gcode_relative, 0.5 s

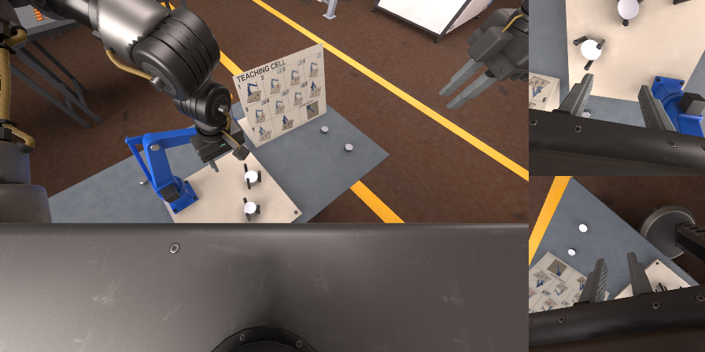R 420 -390 402, 0 0 -100, -100 4 0, 28. L 364 106 231, 0 0 -100, -55 84 0, 62. Base. Head 0 64. Camera 112 0 659, 43 0 -90, 0 -100 0

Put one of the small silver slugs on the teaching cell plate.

T2 G91 G1 X73.2 Y50.6 Z80.8 A0.3 B0.0 C-4.2 S61.9
